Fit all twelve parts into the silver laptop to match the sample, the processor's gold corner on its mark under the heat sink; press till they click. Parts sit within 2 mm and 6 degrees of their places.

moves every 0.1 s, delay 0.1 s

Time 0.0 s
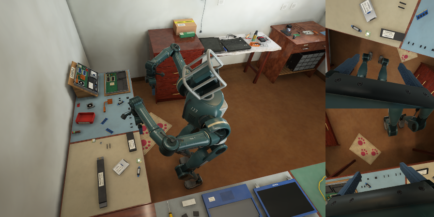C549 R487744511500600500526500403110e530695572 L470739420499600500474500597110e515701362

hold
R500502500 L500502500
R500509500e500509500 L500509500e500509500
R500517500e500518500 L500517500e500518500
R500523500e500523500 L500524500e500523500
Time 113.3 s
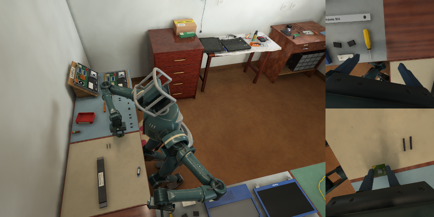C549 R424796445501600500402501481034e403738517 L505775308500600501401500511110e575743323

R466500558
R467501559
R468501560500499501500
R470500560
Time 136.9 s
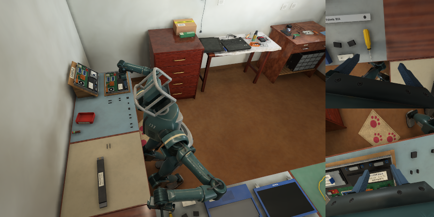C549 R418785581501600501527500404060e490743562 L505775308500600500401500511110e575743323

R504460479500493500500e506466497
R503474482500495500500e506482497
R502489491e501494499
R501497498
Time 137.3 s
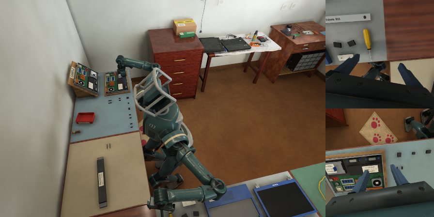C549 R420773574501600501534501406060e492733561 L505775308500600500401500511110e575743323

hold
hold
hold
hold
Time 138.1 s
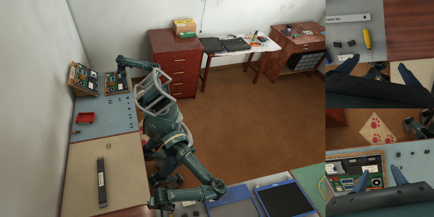C549 R420773574501600501533501406060e492733561 L505775308500600500401500511110e575743323

done
